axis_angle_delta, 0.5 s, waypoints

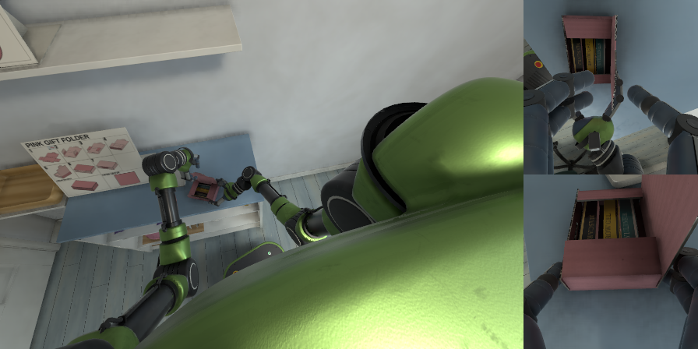R 511 0 21, 56 64 -53, 76 -65 3, 86, tips 0 -51 145, 12 52 146, -12 52 147. L 567 25 183, 9 -7 -99, 69 -72 11, 33, tips 0 26 145, 12 -24 147, -12 -25 147. Base. Camera 88 -33 893, 40 -23 -89, -51 -86 0

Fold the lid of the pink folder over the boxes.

right position: 0.0 0.0 -0.1; rotation: -0.18 0.74 -0.65 0.1; gripper: 7.1; thumb: 0.0 1.9 0.0; index: 0.0 -1.3 0.0; middle: 0.0 -2.0 0.0
left position: 0.4 -0.4 -0.7; rotation: -0.11 0.22 0.97 2.7; gripper: 3.3; thumb: 0.0 0.1 0.0; index: 0.0 0.1 0.0; middle: 0.0 0.1 0.0
base: 0.0 0.0 0.0
